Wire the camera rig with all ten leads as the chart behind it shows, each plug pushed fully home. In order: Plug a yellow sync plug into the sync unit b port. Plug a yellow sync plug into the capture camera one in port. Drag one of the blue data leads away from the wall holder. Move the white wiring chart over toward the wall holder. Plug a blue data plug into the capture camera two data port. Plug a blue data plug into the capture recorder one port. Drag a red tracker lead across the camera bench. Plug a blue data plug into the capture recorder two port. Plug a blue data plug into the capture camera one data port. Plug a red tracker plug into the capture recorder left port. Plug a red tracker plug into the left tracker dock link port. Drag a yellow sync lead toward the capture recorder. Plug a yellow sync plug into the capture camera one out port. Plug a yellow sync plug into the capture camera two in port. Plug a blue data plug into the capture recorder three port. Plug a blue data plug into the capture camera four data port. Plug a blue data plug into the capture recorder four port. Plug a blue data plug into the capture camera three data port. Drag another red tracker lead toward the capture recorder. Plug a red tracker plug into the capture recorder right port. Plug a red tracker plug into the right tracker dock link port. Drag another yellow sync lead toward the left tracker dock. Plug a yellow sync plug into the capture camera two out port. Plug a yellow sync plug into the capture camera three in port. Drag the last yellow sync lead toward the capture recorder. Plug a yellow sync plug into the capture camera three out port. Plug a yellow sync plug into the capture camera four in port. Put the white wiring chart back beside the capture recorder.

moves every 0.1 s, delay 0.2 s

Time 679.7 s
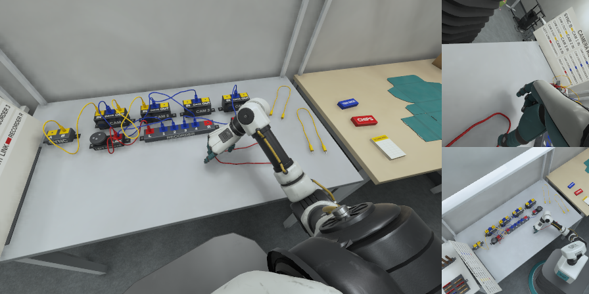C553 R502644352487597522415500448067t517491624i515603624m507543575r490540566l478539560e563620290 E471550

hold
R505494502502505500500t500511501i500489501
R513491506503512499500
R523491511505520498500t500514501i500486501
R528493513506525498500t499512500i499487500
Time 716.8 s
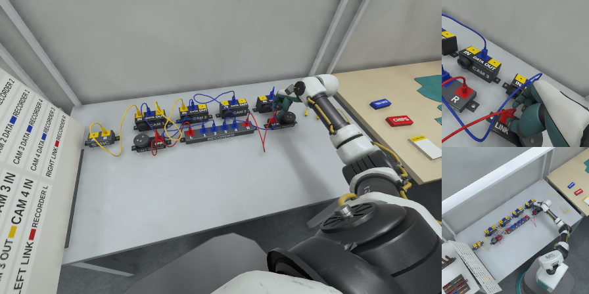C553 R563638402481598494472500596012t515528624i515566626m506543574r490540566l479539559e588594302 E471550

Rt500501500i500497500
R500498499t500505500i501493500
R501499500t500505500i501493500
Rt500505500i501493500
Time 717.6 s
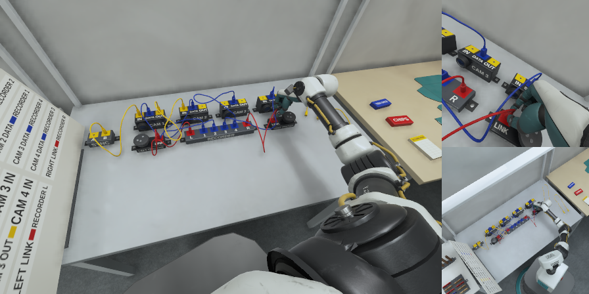C553 R563638403480598494472500596000t515536625i516555627m506543574r490540566l478539560e588594302 E471550

Rt500508498i501490497r500500499l500500499
R500500497t501514495i502485494m500500497r500500497l501500497
R500501496t501517494i503482493
R500502496m500500497r500500497l501501497
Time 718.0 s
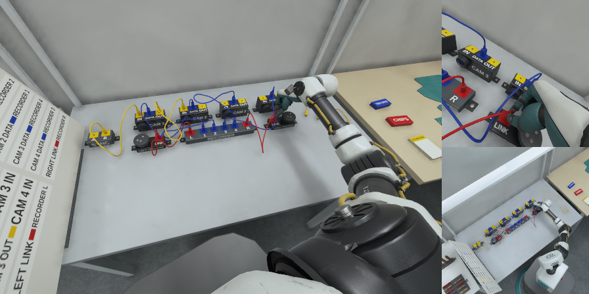C553 R563639403480598494472500596000t515536625i516552626m506543573r490540565l479539558e588594302 E471550

R499503497m500500497r500500497l501501497
R499504498m500500497r500500497
R499505498m500500497r500500497l500500498
R500505498
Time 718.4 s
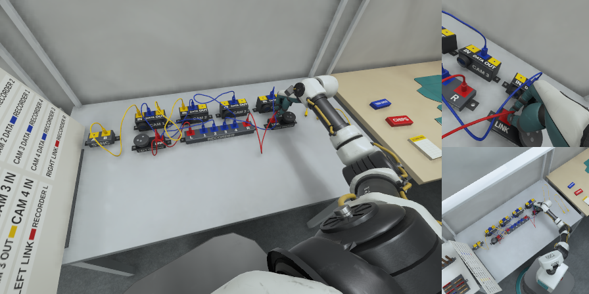C553 R563639403480598494472500596000t515536625i517552626m506543569r490540561l479540555e588595302 E471550

Rm500500497r500501497l500500498
hold
Rm500500497r500501498l500501498
hold
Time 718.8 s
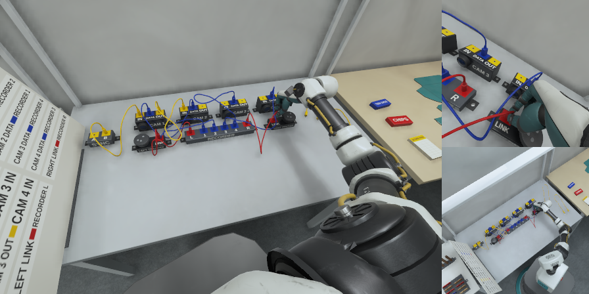C553 R564639403480598494472500596000t515536625i517552626m506544565r490541558l479540552e588595302 E471550

R499505499
R499505501m500501499r499501499l500501499
R498506501
R499507500
R499508498
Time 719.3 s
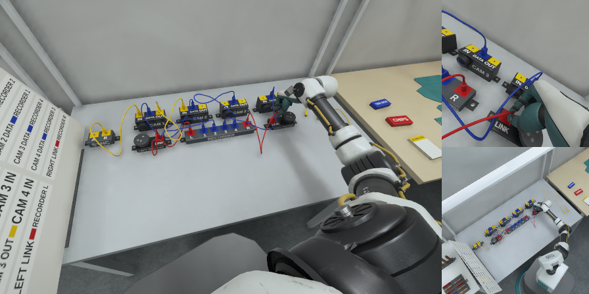C553 R564639403480598494472500596000t515536625i517551626m506544563r490541557l478541551e588595303 E471550

R499509497
R499510497
hold
hold
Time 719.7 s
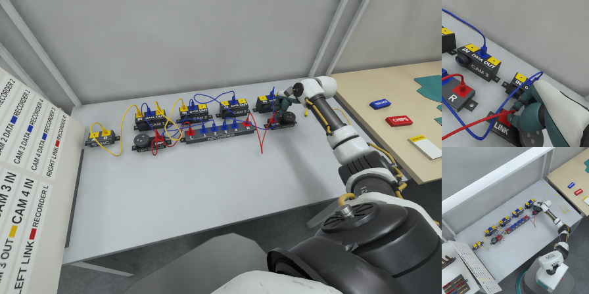C553 R564640404480598495472499596000t515536625i517551626m506544563r490542556l478542551e587596303 E471550

hold
R499502498t502514495i502486494m500500501r500501500l500500501
R499497499t502505498i500497498m500499505r500500503l500500503
R500497499t502495500i499509500m500501507r500498508l501498506
R499497499t501492500i498514500m500501508l501498505
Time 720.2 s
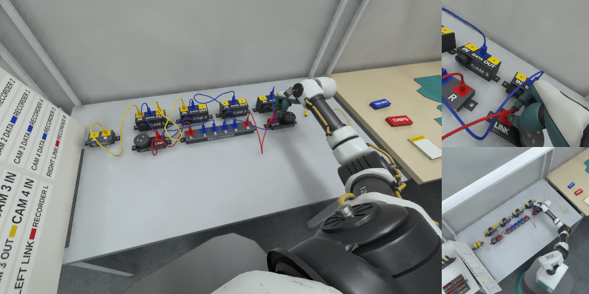C553 R564640404480598494472500596000t514537625i516552626m506544563r490542556l478542551e587596303 E471550

Rt501491500i499514500m500500506r500500503
Rt500495500i499507500m500499504r500500502l500500502
R499497498m500499501r500500502
R502493499t500505499i500497499m500499501l501499502
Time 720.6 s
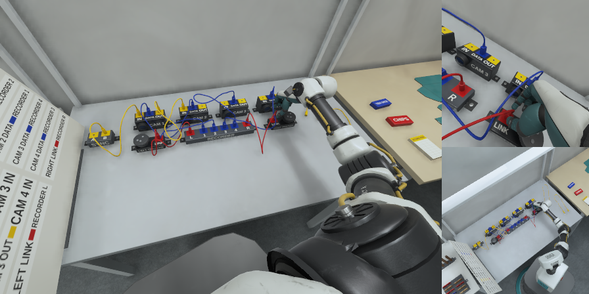C553 R563640403480598494472500596012t515528624i515565625m506544573r490541563l478540557e586595303 E471550

R507485500t500510498i501492498m500500499r501500500l501499500
R514475503t500502500i500499500m500500501r500500501l501500501
R521465505501501499500t501504499i501496499m500500499r500500499l500501500
R526467509501505496500t501508498i501492498m500500497r500500497l500500498
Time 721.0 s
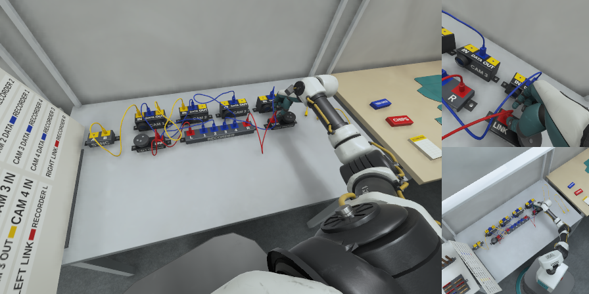C553 R565637403480598494472500596004t515534623i516561624m506544574r490540565l479539558e589592303 E471550

R527477513502512491500t500499500i500501500m499500500r500500501l500500501
R525490516502517487500t500502500i500499500m499500500r500500501l500499500
R521498517502518486500t499496501i499504501m500500502r500500502l500500502
R516501514502515487500t500504499i500497499m500500499r500500499l500500499
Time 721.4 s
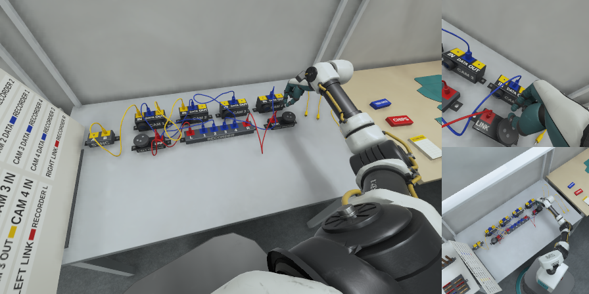C553 R575627408487599497481500598000t516536623i516559624m506544573r490540565l479539558e588589306 E471550

R512501510501512490500t500496501i499505501m500500501r500500501l500500501
R508500506501508493500t500501500i500499500m500499500r500501500l501500500
Rt501506499i501495499m500500497r500501498l501501498
Rt501511497i502490497m500500497r500500497l501500497
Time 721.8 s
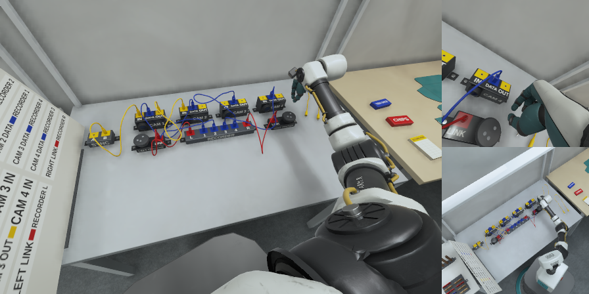C553 R582628413501600499500501600002t515535623i516560624m506544574r490540565l478539559e580593310 E471550

Rt499494502i499504502m500500502r500499501l500500501
Rm500500502r500500502l500500502
Rm500500502r500500502l500500502
Rt500497500m500500501 B499497500
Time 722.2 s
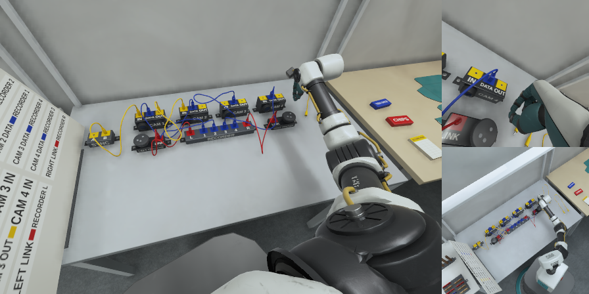C553 R583628414503600500502500600000t516540622i517555623m506543572r490540564l479539557e580593310 E471550

B498491500
B496484500
B494477500
B492471500
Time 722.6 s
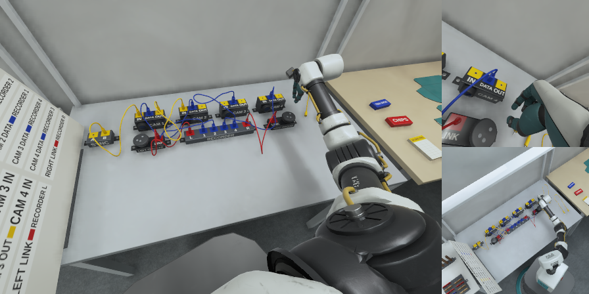C553 R583628414504600500502500600006t515532624i515561626m506543574r490540566l479539559e582594311 E471550

B491466500
B490462500
B490459500
B489456500
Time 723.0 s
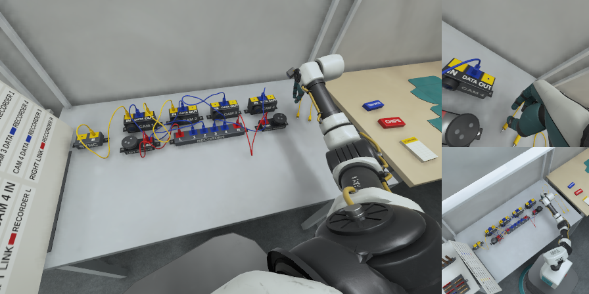C553 R583628414503600500502500600006t515532624i515562626m506543574r490540566l479539559e582593311 E471550

B488454500
B488455500
B488455500
B489457500
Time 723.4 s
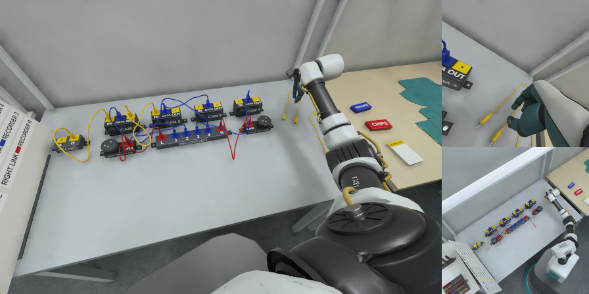C553 R583628414503600500502500600006t515532624i515562626m506543574r490540566l479539559e582593311 E471550

B489460500
B490463500
B491467500
B493473500
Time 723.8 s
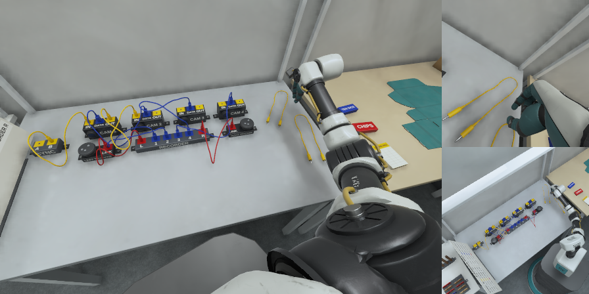C553 R583628414503600500502500600006t515532624i515562626m506543574r490540566l479539559e579594310 E471550

B495479500
B496485500
B498492500
hold
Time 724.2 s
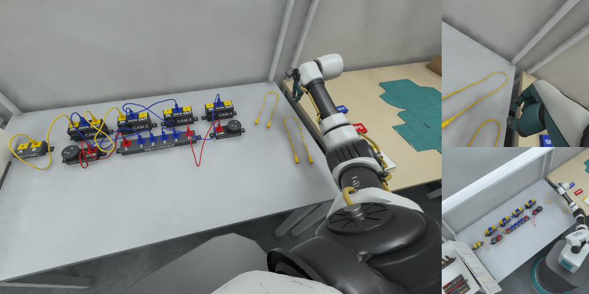C553 R582628414503600500502500600006t515532624i515562626m506543574r490540566l479539559e579594310 E471550

hold
hold
hold
hold
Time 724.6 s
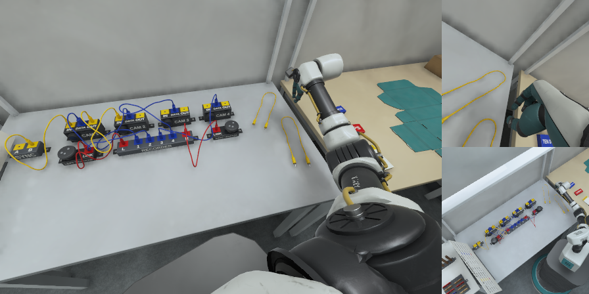C553 R583628414504600500502500600006t515532624i515562626m506543574r490540566l479539559e580594310 E471550

hold
hold
hold
hold
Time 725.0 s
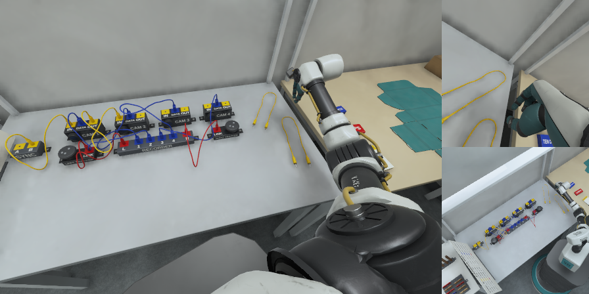C553 R583628414503600500502500600006t515532624i515562626m506543574r490540566l479539559e580594310 E471550

Rt500495501i499507501
Rt500483503i499519502
Rt500470502i499529501
Rt500466499i499533498
Rt501476497i501522497
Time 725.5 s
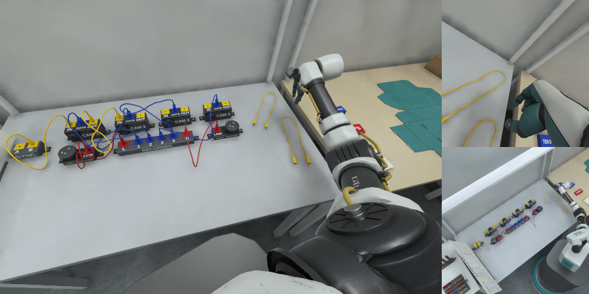C553 R583628414503600500502500600032t515515627i514581628m506543574r490540566l479539559e580594310 E471550

Rt500485497i501514497
Rt500493498
hold
hold
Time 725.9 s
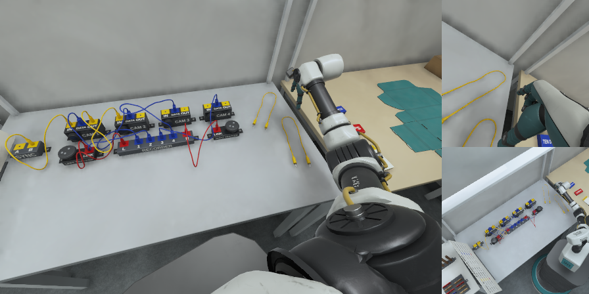C553 R583628414503600500502500600070t515489623i515604624m506543574r490540566l479539559e580594310 E471550

R499506498t500507501i500495501
R499515497t500512501i500488501
R499527496t500513500i500488500
R499531497t500511496i500492498
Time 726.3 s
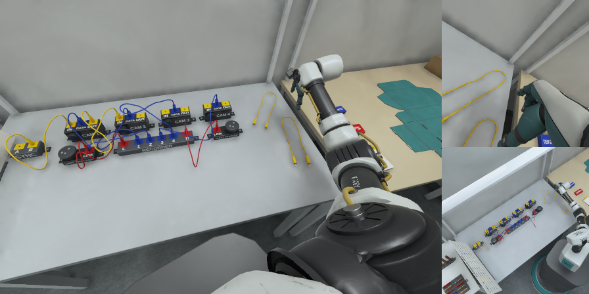C553 R583630414503600500502500600064t515493624i515599626m506543574r490540566l479539559e580594310 E471550

R499529497t500511490i500491487
R499521497t501512484i501488483
R499510497t501510486i501490485
Rt501512492i501491494
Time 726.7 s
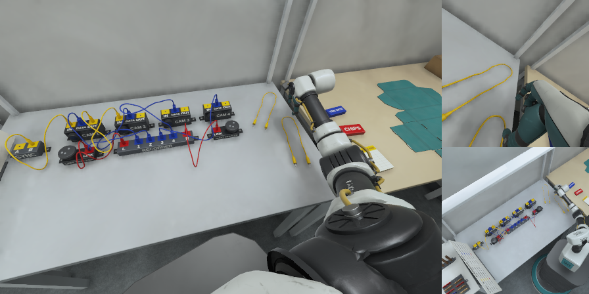C553 R582641413503600500502500600038t516510617i515583618m506543574r490540566l479539559e577598309 E471550

Rt500510497i501490499
Rt501511499i502488500
Ri501495500
Rt501505500i501495500
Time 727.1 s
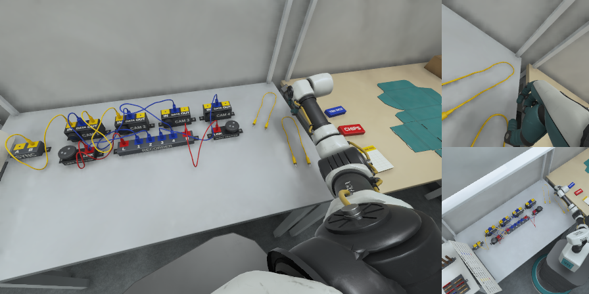C553 R582643413503600500502500600018t517524606i517569608m506543574r490540566l479539559e577599308 E471550

Rt500504500i500497500
Rt499495500i500496499
Rt500499500i500499500
Rt500499499i500498499
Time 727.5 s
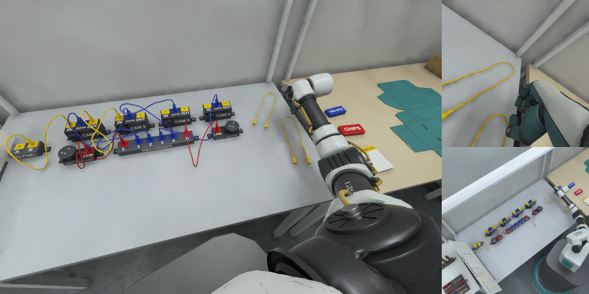C553 R582643413503600500502500600008t517530606i518563608m506543574r490540566l479539559e577599308 E471550

Rt501505498i501496498m500500498r500500498l500500498
Rt500501500i500499500m500501500r500500501l500500501
Rt500503499i500498499m500500499r500500499l500500499
R500500499t500501501i499502501m500500501r500500501l500500501
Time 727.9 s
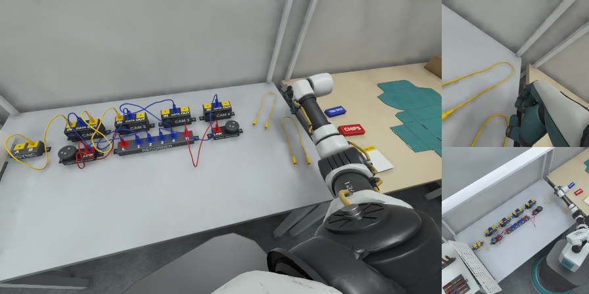C553 R582643413503600500502500600006t517531606i518560607m506544573r490540565l479539559e577599308 E471550

R500508498500498500500m500500501
R499518498500495500500
R499524497500493500500
R499524498501493500500
R500520498501495500500
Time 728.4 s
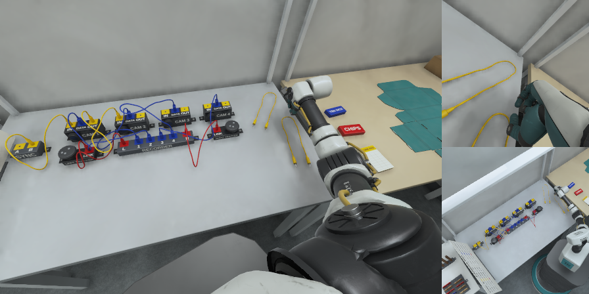C553 R582648413503600499498501600006t517532606i518562608m506544574r490540566l479539559e575600308 E471550

R499515498
R499507498
hold
hold
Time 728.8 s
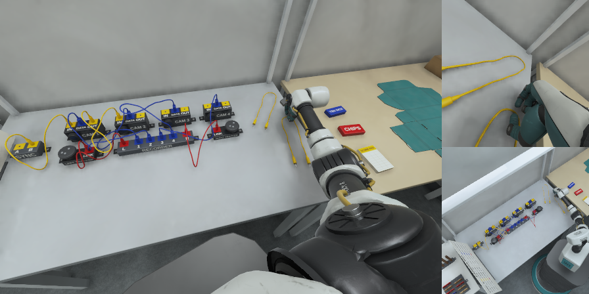C553 R582656413503600500492500600006t518532606i518562608m506544574r490540566l479539559e573601309 E471550

hold
Ri500501501
Rt500505500i500496501
hold
Ri501495500
R500499498i501495500
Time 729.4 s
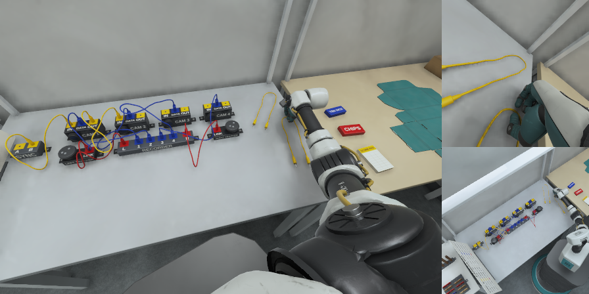C553 R582656413503600501492500600001t518536606i518559608m506544574r490540566l479539559e573601309 E471550

Rt500501500i501495500
Rt500496500i500496500
Rt500498500i499500500
Rt500502499i500498499m500500499r500500499l500500499
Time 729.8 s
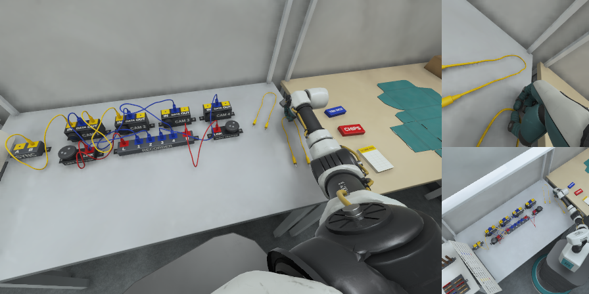C553 R582656413503600501492500600000t518537606i519554607m506544574r490540566l479539559e573601309 E471550

Rt501507497i501496497m500500497r500500497l500500497
Rt501509495i501492496l501500497
Rt501508496m500500497r500500497
Rm500500497r500500497l501501498
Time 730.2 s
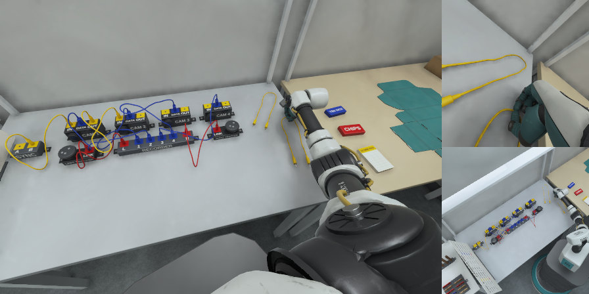C553 R582656413503600500492500600000t518538605i519552606m506544572r490540563l479539557e573601309 E471550

Rm500500497l501501498
Rt501509495i502492496m500500497r500500497l500500498
Rm500500497l500500498
Rm500500497r500501497l500500498
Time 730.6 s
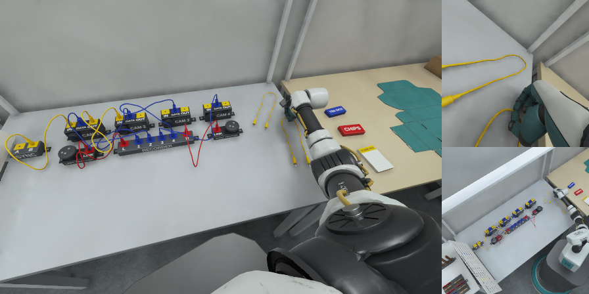C553 R582656413503600501492500600000t518538606i519552607m506544568r490540560l479540554e573601309 E471550

R500497498t501509495m500500497l500501498
R500494498
R500491498m500501498r499501498l500501499
R499489499t501510495l500501499
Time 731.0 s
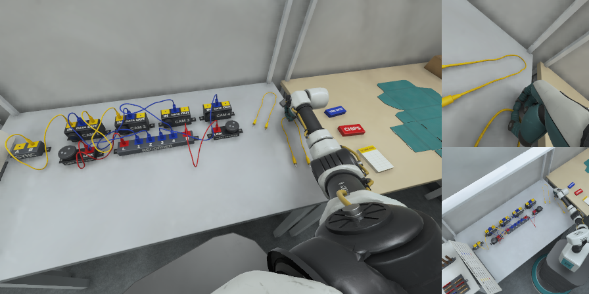C553 R582656413503600500492500600000t518538606i519551607m507544564r491541558l479541552e573601309 E471550

R499488499r499501499
R499486499r500502499
R500487498i502491495
hold
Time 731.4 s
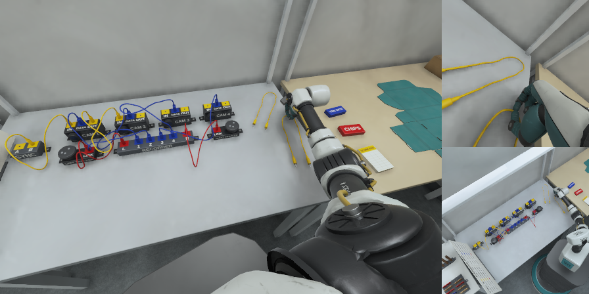C553 R582653413503600500492500600000t518538606i519552607m507545563r490542556l478542551e574600308 E471550

hold
hold
R499484499499500500500t501512493i502490493
R499469498497499499500t502517490i503486490
R499454493495498498500t502518489i503485489
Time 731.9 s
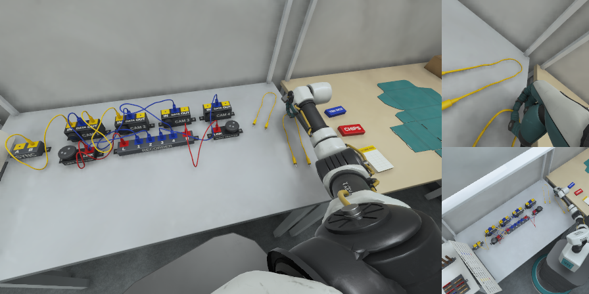C553 R582651413503600500492500600000t518538607i519551608m507545563r490543556l478542551e575600308 E471550

R499452485492497497500
R499449478490497495500i503484489
R499449474489496493500
R498449472490494491500t502518488
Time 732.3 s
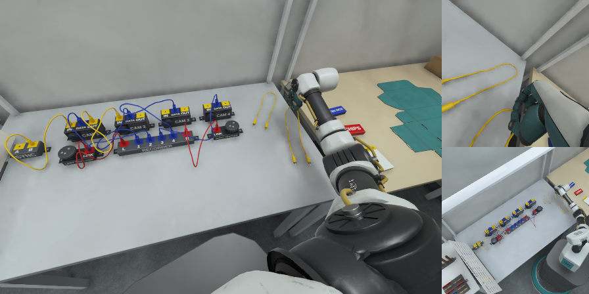C553 R582635409506600493490508599000t518539607i520552608m507545563r490543556l478542551e581594309 E471550

R498450472492494489500
R498447472494493486500
R498445472496492484500
R498445475499491483500
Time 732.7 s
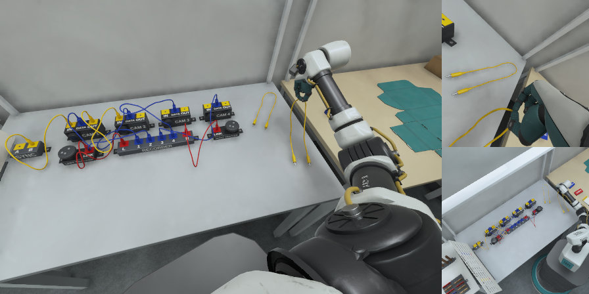C553 R582616399520596482485521597000t518539607i519551608m507545563r490543556l478542551e587588308 E471550

R498445477502491482500
R498446480505491482500
R497445481507490481500
R491446481509488481500
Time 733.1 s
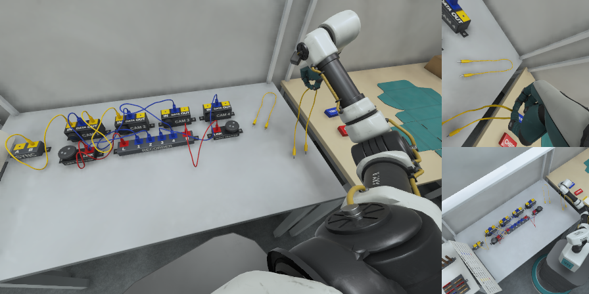C553 R582599391540590484480525595000t518539607i519551608m507545563r490543556l478542551e590583308 E471550

R483448482510485483500
R471453483510480487500
R461457483509477491500
R456463483507475496500
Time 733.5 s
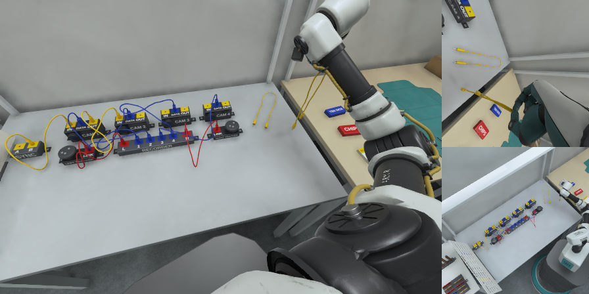C553 R579576385564577506468520593000t518539607i519551608m507545563r490543556l478542551e595576307 E471550

R454465483504475499500e501490505
R455465483501474502500e499488507
R455466483499473505500e489495514
R459467483496473506500
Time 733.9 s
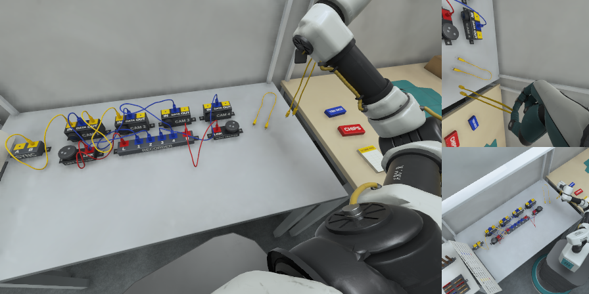C553 R563562380562571533441515579000t518539607i519551608m507545563r490543556l478542551e595572309 E471550

R464471482494474506500
R469471480493474506500
R472472478493474506500
R476473478493475506500
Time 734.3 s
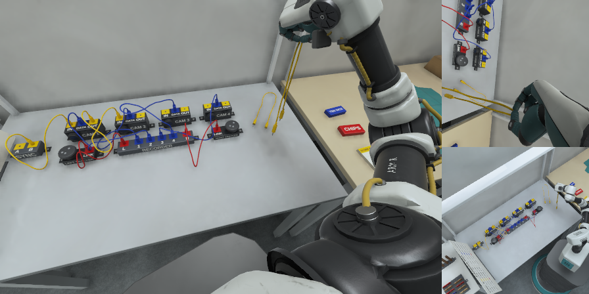C553 R548551373542577548416513553000t518539607i519551608m507545563r490543556l478542551e591569314 E471550

R478475480493477506500
R479477483494478507500
R479480486495480508500
R481482490497483508500
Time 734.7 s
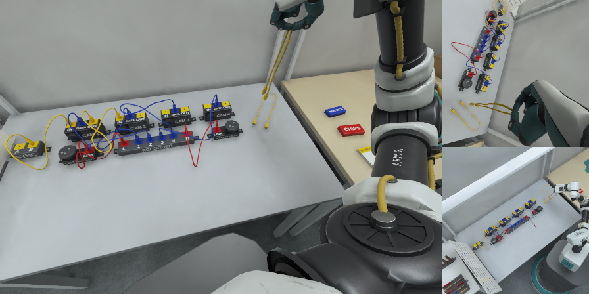C553 R539542366520583551403510523000t518539607i519551608m507545563r490543556l478542551e588564318 E471550

R484486493498486507500
R489491496
R495495498499496502500
hold
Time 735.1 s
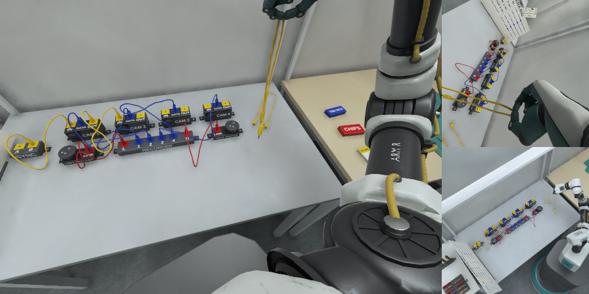C553 R531537363501586550400501501000t518539607i519551608m507545563r490543556l478542551e586562320 E471550

R499498499500500500500
hold
hold
hold
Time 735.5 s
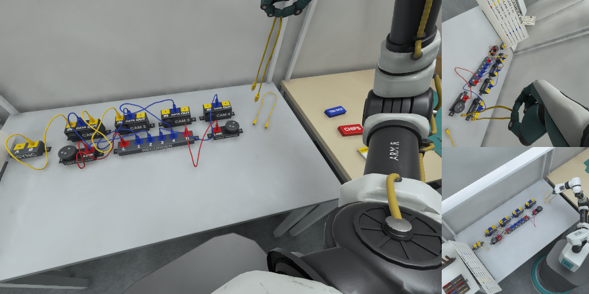C553 R531536362499587550400500499000t518539607i519551608m507545563r490543556l478542551e586562320 E471550

hold
hold
R499498499
hold
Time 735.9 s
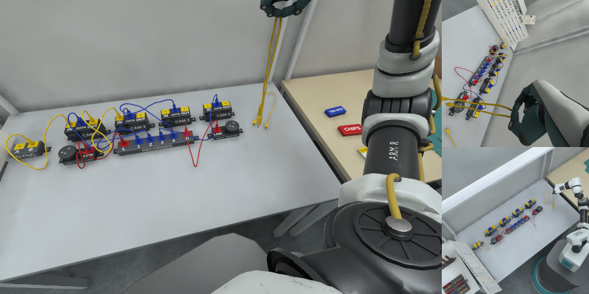C553 R531536362500587550400500499000t518539607i519551608m507545563r490543556l478542551e586562320 E471550

hold
hold
hold
hold
